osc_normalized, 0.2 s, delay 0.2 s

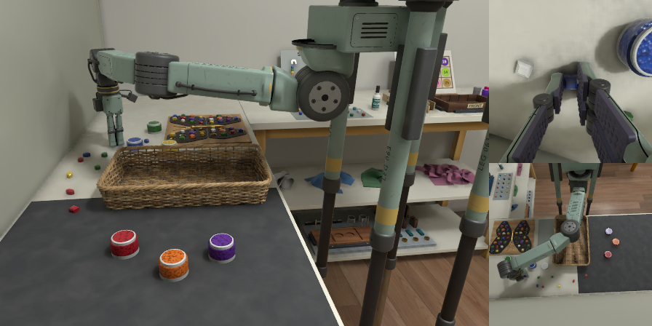R 727 -423 22, 0 0 -100, -38 93 0, 15. Base. Camera 562 775 437, -19 -90 -40, -98 21 0

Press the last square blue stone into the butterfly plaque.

[0.000, 0.000, 0.000, 0.000, 0.000, 0.000, 1.00, 0.000, 0.000, 0.000]
